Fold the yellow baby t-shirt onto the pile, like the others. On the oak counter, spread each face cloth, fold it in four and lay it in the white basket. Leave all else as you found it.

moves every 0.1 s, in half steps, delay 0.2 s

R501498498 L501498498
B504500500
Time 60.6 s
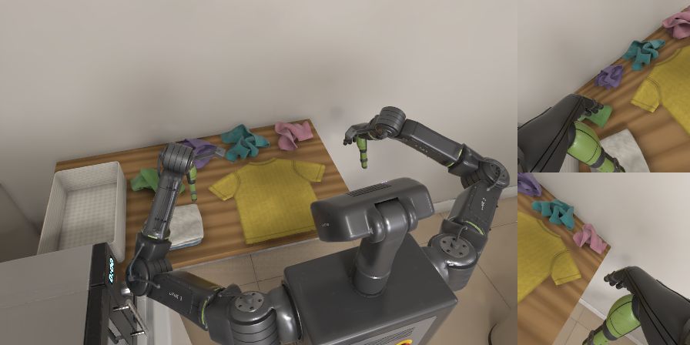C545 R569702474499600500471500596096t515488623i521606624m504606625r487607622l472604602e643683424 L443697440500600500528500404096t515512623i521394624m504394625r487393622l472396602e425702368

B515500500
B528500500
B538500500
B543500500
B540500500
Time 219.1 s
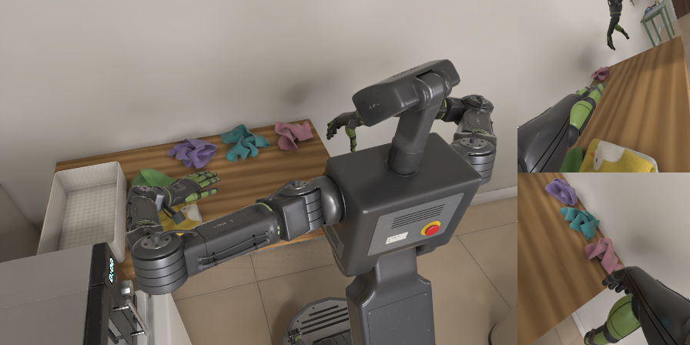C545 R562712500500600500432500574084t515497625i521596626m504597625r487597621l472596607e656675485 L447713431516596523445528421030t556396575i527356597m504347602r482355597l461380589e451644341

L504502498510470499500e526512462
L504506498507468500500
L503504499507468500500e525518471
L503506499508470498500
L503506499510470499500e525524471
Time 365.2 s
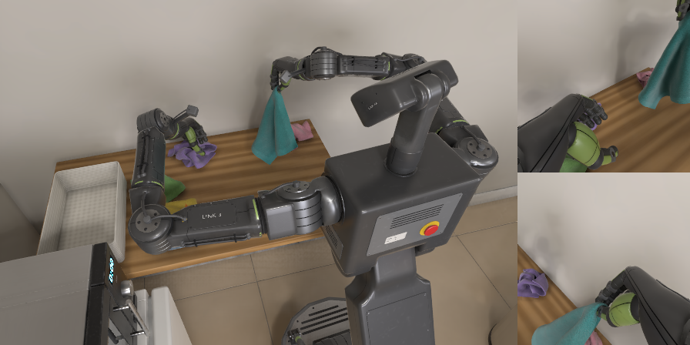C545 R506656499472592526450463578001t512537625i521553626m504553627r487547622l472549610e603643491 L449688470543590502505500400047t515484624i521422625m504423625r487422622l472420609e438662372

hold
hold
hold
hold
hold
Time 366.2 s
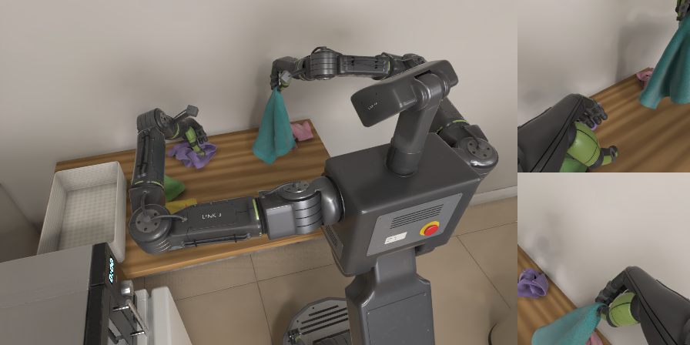C545 R506656499472592526450463578001t512537625i521553626m504553627r487547622l472549610e603643491 L449688470543590502505500400047t515484624i521422625m504423625r487422622l472420609e438662372

hold
hold
hold
hold
hold
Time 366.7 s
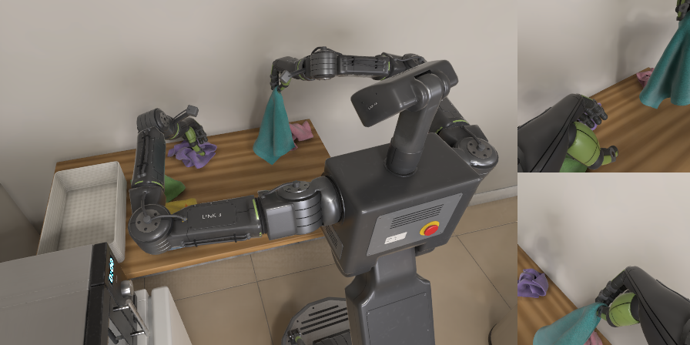C545 R506656499472592526450463578001t512537625i521553626m504553627r487547622l472549610e603643491 L449688470543590502505500400047t515484624i521422625m504423625r487422622l472420609e438662372

hold
hold
hold
hold
hold
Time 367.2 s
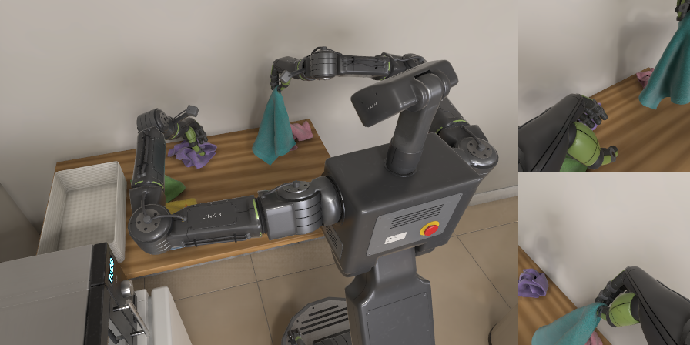C545 R506656499472592526450463578001t512537625i521553626m504553627r487547622l472549610e603643491 L449688470543590502505500400047t515484624i521422625m504423625r487422622l472420609e438662372

hold
hold
hold
hold
hold
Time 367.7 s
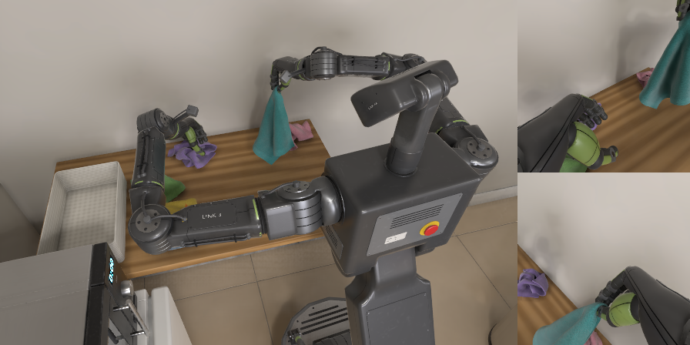C545 R506656499472592526450463578001t512537625i521553626m504553627r487547622l472549610e603643491 L449688470543590502505500400047t515484624i521422625m504423625r487422622l472420609e438662372

hold
hold
hold
hold
hold
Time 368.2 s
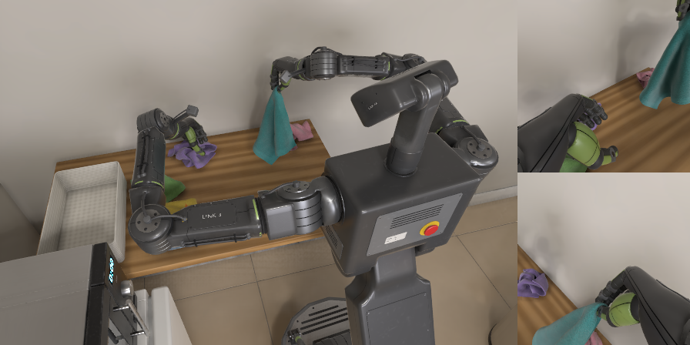C545 R506656499472592526450463578001t512537625i521553626m504553627r487547622l472549610e603643491 L449688470543590502505500400047t515484624i521422625m504423625r487422622l472420609e438662372

hold
hold
hold
hold
hold
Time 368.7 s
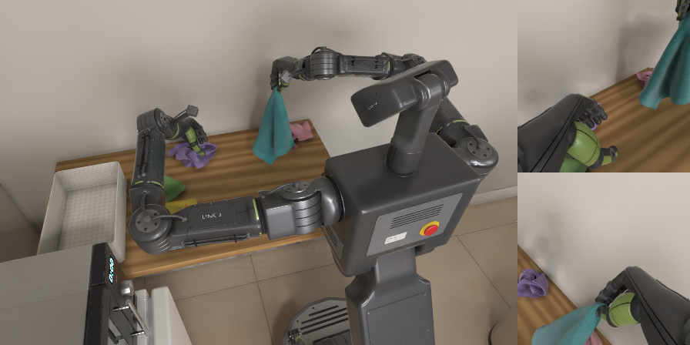C545 R506656499472592526450463578001t512537625i521553626m504553627r487547622l472549610e603643491 L449688470543590502505500400047t515484624i521422625m504423625r487422622l472420609e438662372

hold
hold
hold
hold
hold
hold
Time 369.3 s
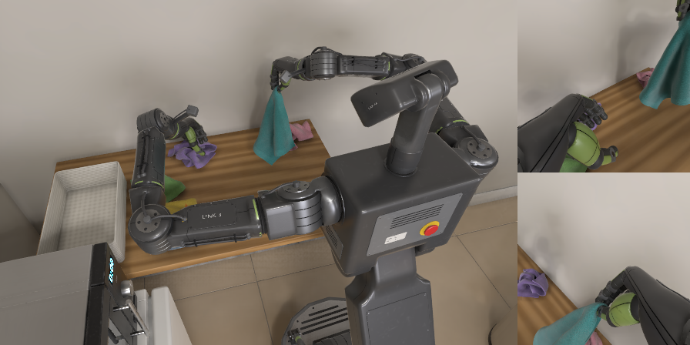C545 R506656499472592526450463578001t512537625i521553626m504553627r487547622l472549610e603643491 L449688470543590502505500400047t515484624i521422625m504423625r487422622l472420609e438662372

hold
hold
hold
hold
hold
hold
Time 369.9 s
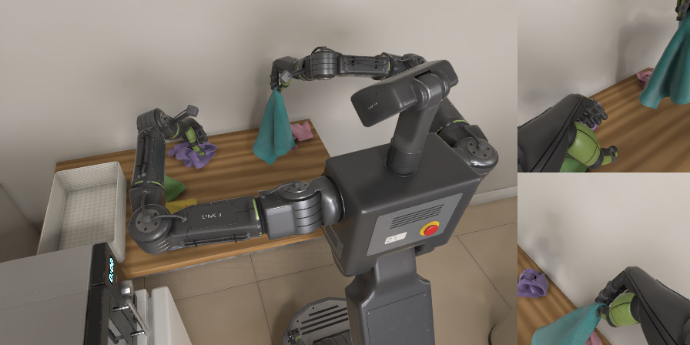C545 R506656499472592526450463578001t512537625i521553626m504553627r487547622l472549610e603643491 L449688470543590502505500400047t515484624i521422625m504423625r487422622l472420609e438662372

hold
hold
hold
hold
hold
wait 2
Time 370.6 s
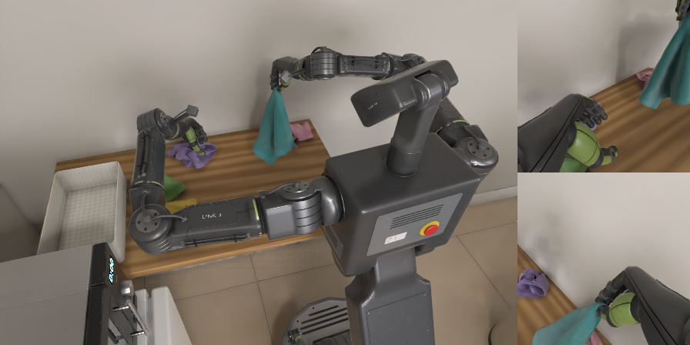C545 R506656499472592526450463578001t512537625i521553626m504553627r487547622l472549610e603643491 L449688470543590502505500400047t515484624i521422625m504423625r487422622l472420609e438662372

hold
hold
hold
R505496503498508503500 L504498498501496498500
R507496507495516504500 L504498498501492494500
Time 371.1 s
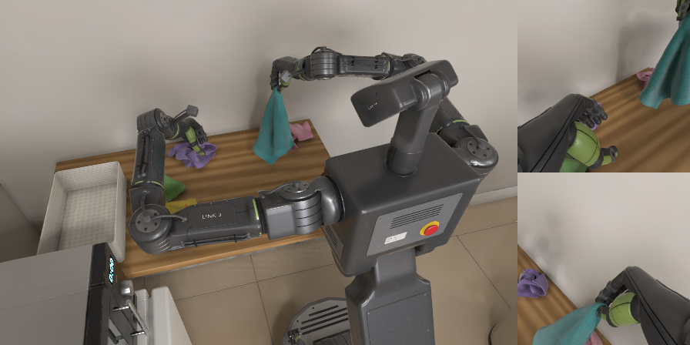C545 R506656499472592526450463578001t512537625i521553626m504553627r487547622l472549610e603643491 L449688470543590502505500400047t515484624i521422625m504423625r487422622l472420609e438662372

R507496507494520506500 L504498498502492492500
R506496506494520506500 L506498499502492492500
R507496507494518506500 L507500500502490492500
R509496505494518506500 L507498500503490495500
R509496505494520506500 L508498498503492495500
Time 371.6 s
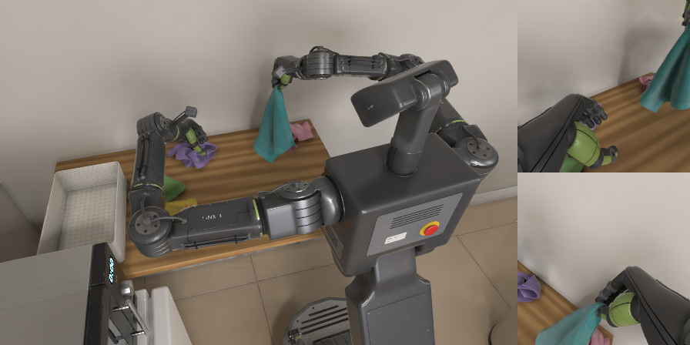C545 R507656501472593526464465586001t512537625i521553626m504553627r487547622l472549610e601643490 L450688471548588507512501401047t515484624i521422625m504423625r487422622l472420609e438661370

R507496507496520507500 L508498498502492492500
R506496506496518507500e489492495 L507500500502490492500
R507496504494518506500e487492494 L509500501502490492500
R507496504494518506500e493482493 L510498499502492492500
R507496507494518506500e494476491 L510500499501492494500
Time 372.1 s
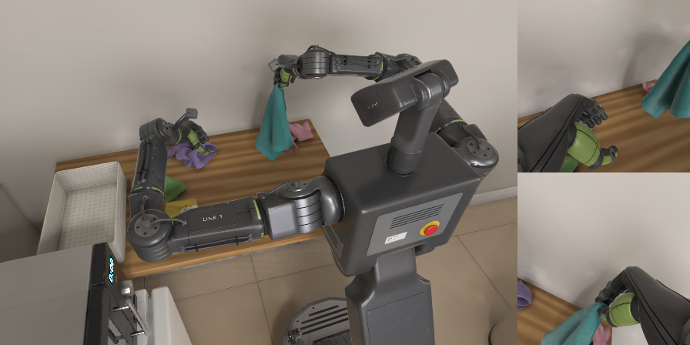C545 R508655503472592526482468593001t511537625i521553626m504553627r487547622l472549610e598642489 L452688471553584513521502402047t515484624i521422625m504423625r487422622l472420609e439660366

R507494507494518506500e489480491 L510498499501490494500
R509496505494520506500e489482491 L512500500502490492500
R507496504494520506500e493474489 L512500500504492493500
R507496504496518507500e496470488 L512500500503492495500
R507496504494518506500e491474488 L512500500501492494500
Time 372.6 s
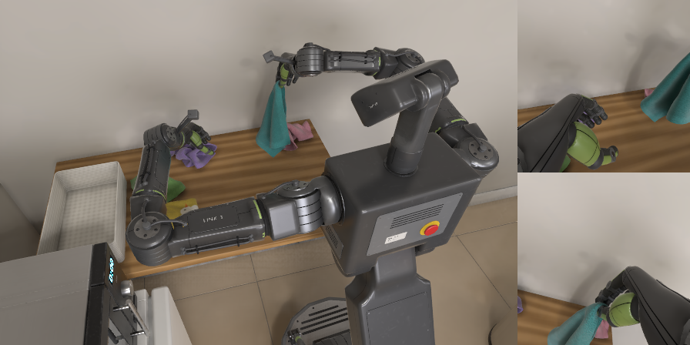C545 R509655505471592526499473596001t511538625i521553626m504554627r487547622l472549610e597637487 L454688472557580519528502404047t515484624i521422625m504423625r487422622l472420609e439658363

R507496504494518506500e488480488 L513500501502492492500
R507498504494518506500e488482488 L513500501502490492500
R509498505494518506500e488482488 L513500501502490492500
R507496504494518506500e487486490 L513500501502492492500
R507496504494518506500e488484488 L513500501501492494500
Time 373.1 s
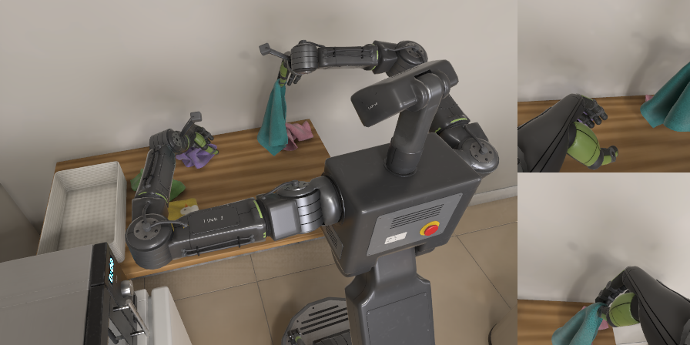C545 R510655507471592525519479596001t511538625i521553626m504554627r487547622l472549610e595630484 L457689473561575526537502407047t515484624i521422625m504423625r487422622l472420609e440657361

R507498504494520506500e488480485 L513500501503490495500
R507496504496520507500e489478484 L515500502504490493500
R508496502496518507500e491480485 L516500501502492492500
R508498502496518507500e491488488 L514500499501492494500
R508498502496518510500e490488489 L513500501501490494500
